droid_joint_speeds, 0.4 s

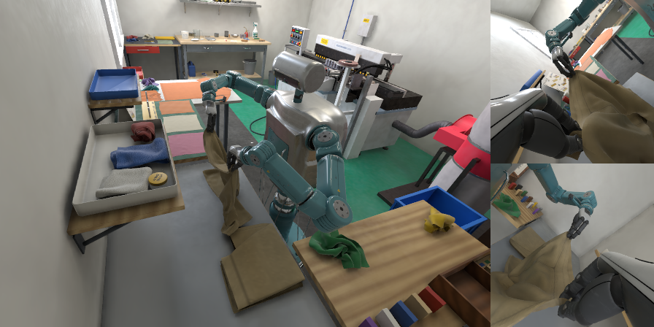R joints 107 73 -90 122 123 -47 -40, 417 -173 302, 17 26 -95, 17 94 29, 0, tips 14 36 125, 22 51 126, 3 51 126. L joints 66 59 -41 124 102 -63 -25, 416 139 301, 19 -26 -95, -14 95 -29, 0, tips 15 -40 125, 21 -52 126, 6 -48 126. Torso joints 306. Base. Camera 683 816 860, -35 -73 -59, -92 38 7

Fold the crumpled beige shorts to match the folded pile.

[0.29, 0.04, 0.21, -0.01, 0.18, -0.18, 0.26, 1.00, 0.000, 0.000, 0.000, 0.000, 0.000, 0.000, 0.000, 0.000, 0.000, 0.31, -0.06, 0.22, 0.01, 0.15, -0.17, 0.37, 1.00, 0.000, 0.000, 0.000, 0.000, 0.000, 0.000, 0.000, 0.000, 0.000, 0.006, 0.000, 0.000, 0.000]
